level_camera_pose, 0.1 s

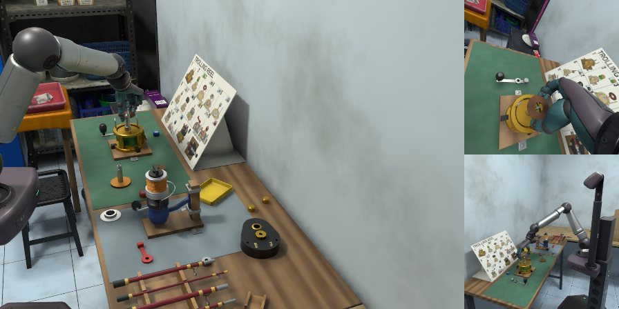R -344 656 1473, -4 100 1, 23 0 97, 52, tips 15 13 125, 24 80 126, 6 80 125, -10 43 56, -22 41 51. Base. Camera 794, 1 48 88, 100 -3 0
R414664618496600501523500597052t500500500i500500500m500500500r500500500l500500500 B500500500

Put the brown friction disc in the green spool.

R414666618496600501523500597038t501508499i500495499m500496499l501500500
